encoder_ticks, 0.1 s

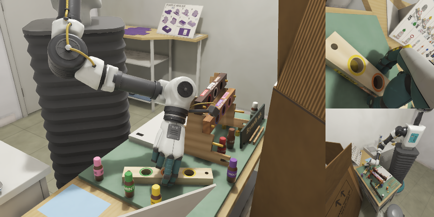R joints -17 40 87 8 -92 103, 195 -570 34, -22 8 -97, -25 -97 -2, 54, tips 15 12 125, 24 81 126, 6 81 125, -10 41 61, -22 39 56. Torso joints 450. Base. Camera 54 -1149 513, 19 88 -43, 98 -22 0
1855,2504,3036,2144,1003,3219,54,15,12,125,24,81,126,6,81,125,-10,41,61,-22,39,56,450,0,0,2048

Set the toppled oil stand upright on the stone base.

1812,2566,3120,2202,971,3248,53,15,12,125,24,81,126,6,82,125,-10,40,65,-22,40,58,450,0,0,2048
